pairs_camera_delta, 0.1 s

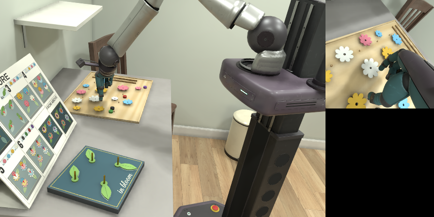R -269 -61 1215, -13 88 45, -31 -47 83, 35, tips 15 12 125, 15 81 125, 6 44 74, -10 40 66, -22 39 60. Base. Camera 1429, 11 -87 -48

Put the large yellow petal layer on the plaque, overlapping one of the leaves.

position x=-10 y=-34 z=+68 rotation rx=+2.0 ry=-9.2 rz=-5.8 grip=+1 thumb thumb_x=+0 thumb_y=+0 thumb_z=+0 index index_x=+0 index_y=+0 index_z=+0 middle middle_x=+0 middle_y=+0 middle_z=+0 ring ring_x=+0 ring_y=+0 ring_z=+0 little little_x=+0 little_y=+0 little_z=+0 | base forward=+0 left=+0 turn_left=+0.0
